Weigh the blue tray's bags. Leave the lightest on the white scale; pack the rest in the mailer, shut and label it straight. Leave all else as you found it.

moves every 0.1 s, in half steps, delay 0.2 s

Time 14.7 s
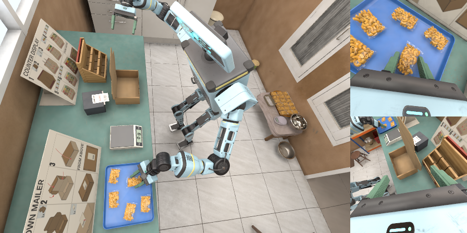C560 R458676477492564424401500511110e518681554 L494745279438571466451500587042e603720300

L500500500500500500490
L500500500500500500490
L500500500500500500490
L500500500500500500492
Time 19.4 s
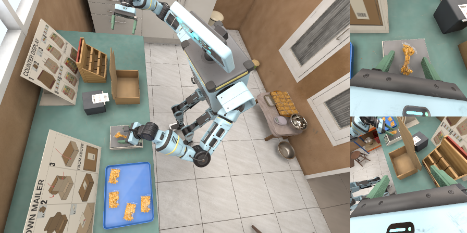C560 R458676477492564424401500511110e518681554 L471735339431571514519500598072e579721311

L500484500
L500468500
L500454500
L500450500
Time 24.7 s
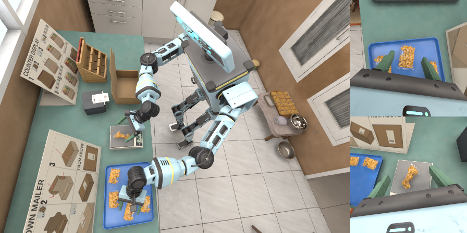C560 R473726337438571466452500588104e501688432 L493736244489582444402501520072e571695302

R500524500500500500460 L500526500500500500460
R500512500500500500460 L500510500500500500460
R500504500500500500460 L500504500500502500490
R500500500500500500460 L500502500500502500490
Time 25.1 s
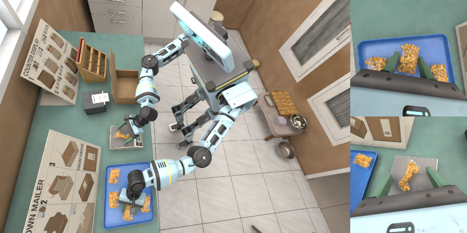C560 R472735336438571466452500588081e502690431 L492745243489582444402501519044e570697303

R500500500500500500490 L500500500500500500490
R500500500500500500490
R500500500500500500490 L500500500500500500497
R500500500500500500490
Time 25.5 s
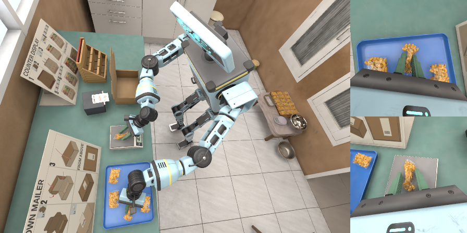C560 R472735336438571466452500588034e502690431 L492745243489582444402501520016e570697303

R500500500500500500490
R500500500500500500490
R500500500500500500490
R500500500500500500490
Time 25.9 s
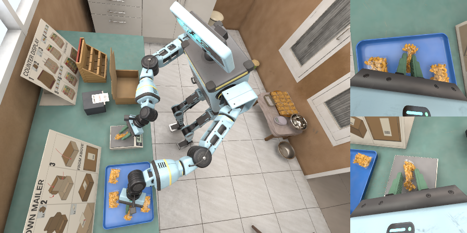C560 R472735336438571466452500588026e502690431 L492745243489582444402501520011e570697303

R500500500500500500490
R500500500500500500495
hold
hold
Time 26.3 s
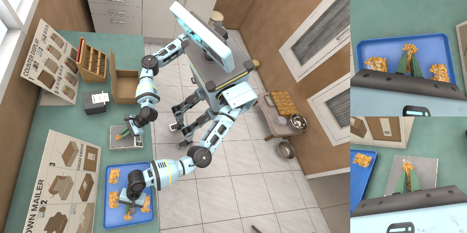C560 R472735336438571466452500588011e502690431 L492745243489582444402501520011e570697303

hold
hold
hold
hold
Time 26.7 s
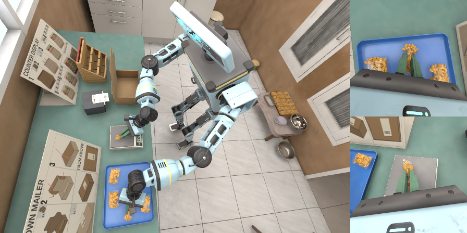C560 R472735336438571466452500588008e502690431 L492745243489582444402501520011e570697303

hold
hold
hold
hold
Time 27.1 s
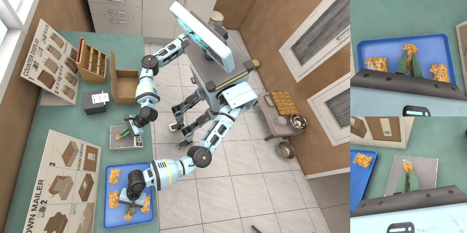C560 R472735336438571466452500588008e502690431 L492745243489582444402501520011e570697303

hold
hold
hold
hold
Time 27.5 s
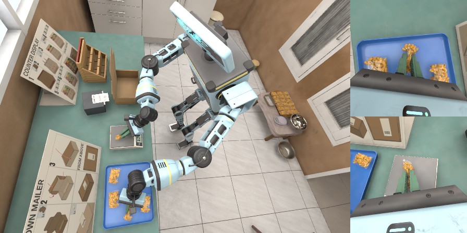C560 R472735336438571466452500588008e502690431 L492745243489582444402501520011e570697303

hold
hold
hold
hold
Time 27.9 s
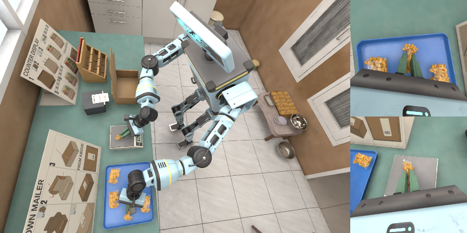C560 R472735336438571466452500588008e502690431 L492745243489582444402501520011e570697303

hold
hold
hold
hold
hold
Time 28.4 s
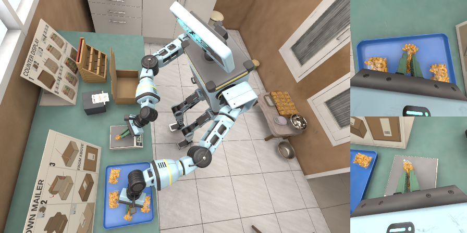C560 R472735336438571466452500588008e502690431 L492745243489582444402501520011e570697303

hold
hold
hold
hold
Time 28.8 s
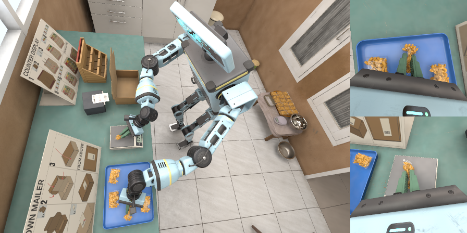C560 R472735336438571466452500588008e502690431 L492745243489582444402501520011e570697303

hold
hold
hold
hold
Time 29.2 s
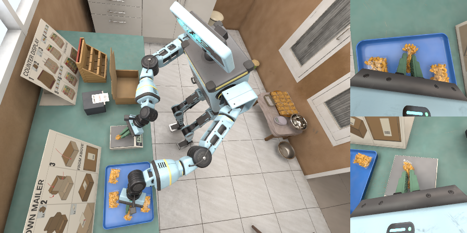C560 R472735336438571466452500588008e502690431 L492745243489582444402501520011e570697303

hold
hold
hold
hold
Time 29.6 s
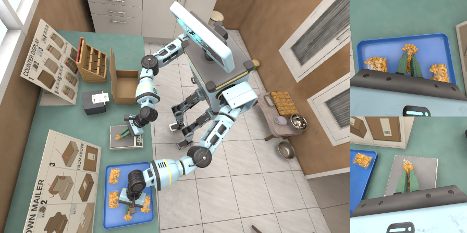C560 R472735336438570466452500588008e502690431 L492745243489582444402501520011e570697303

hold
hold
hold
hold
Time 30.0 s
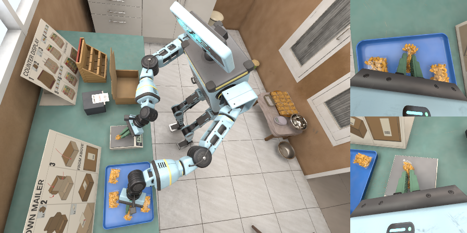C560 R472735336438571466452500588008e502690431 L492745243489582444402501520011e570697303

hold
hold
hold
hold
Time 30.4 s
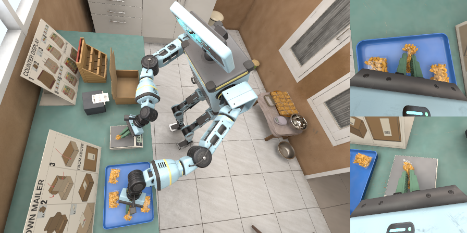C560 R472735336438570466452500588008e502690431 L492745243489582444402501520011e570697303

hold
hold
hold
hold
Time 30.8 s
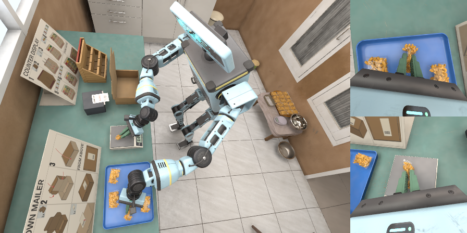C560 R472735336438570466452500588008e502690431 L492745243489582444402501520011e570697303

hold
hold
hold
hold
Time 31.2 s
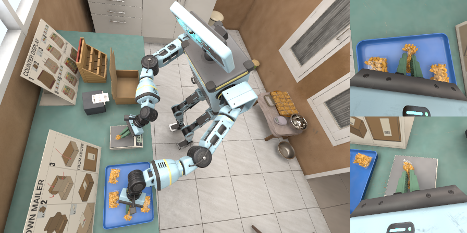C560 R472735336438570466452500588008e502690431 L492745243489582444402501520011e570697303

hold
hold
hold
hold
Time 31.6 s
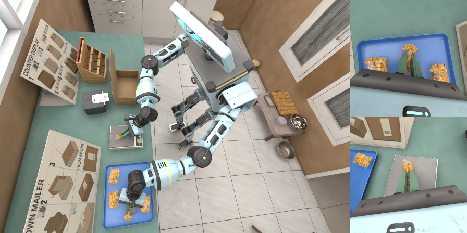C560 R472735336438570466452500588008e502690431 L492745243489582444402501520011e570697303

hold
hold
hold
hold
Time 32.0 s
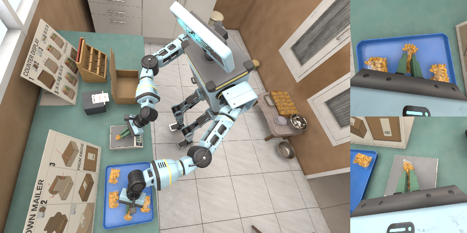C560 R472735336438570466452500588008e502690431 L492745243489582444402501520011e570697303

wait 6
R499480502 L500480500
R501458506501498498500 L499454502
R501440521501492498500 L497432513499506502500
R497436542501488498500 L492426532500516503500
R495454570503480497500 L482438560499530504500
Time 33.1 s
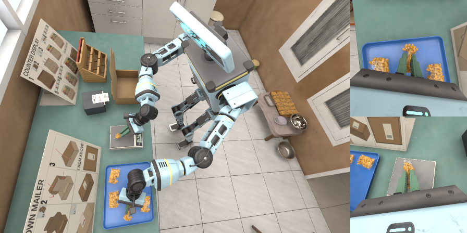C560 R472729337439571466451500587008e501688432 L492738243488582444402500521011e570696302

R494476590505474497500 L476456586496544505500
R493492600507472495500 L474476602496550505500
R495498601507470495500 L471486608498552506500
R495504604507470495500e466496627 L470494610498554506500
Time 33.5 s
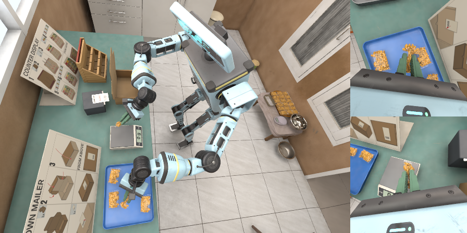C560 R471721353446573458438498578008e489684449 L488727258472580447411498545011e578694297

R495504604505470494500e478494626 L472498611496554505500
R497504606505470494500e488494629 L472500614496554505500
R497504606507470495500 L473500612498554506500
R496502607507470495500 L474500615498554506500
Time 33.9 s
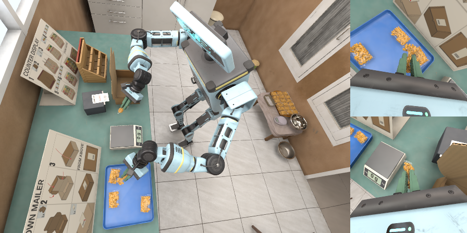C560 R470721376458576450422498562008e482683476 L482725283450578461436497576011e585697295

R497502606507468495500 L474500615498554506500
R497502606504468495500 L474498615498554506500
R497506606504470495500e534488610 L476498615497554507500e485504509
R496516597507472495500 L478500616497552507500e480502509
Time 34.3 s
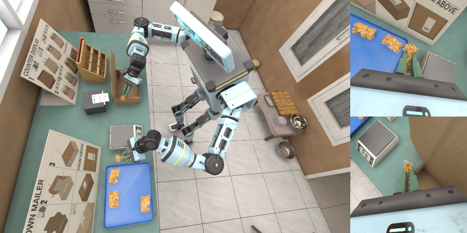C560 R469721396471579446411498545008e483682503 L477725304437575480466497594011e585699296

R496526584507474495500 L479502612498550506500
R496546553504480495500 L482518589497542503500
R494560521501488498500 L488534562497530503500
R495568496 L495546532500516503500
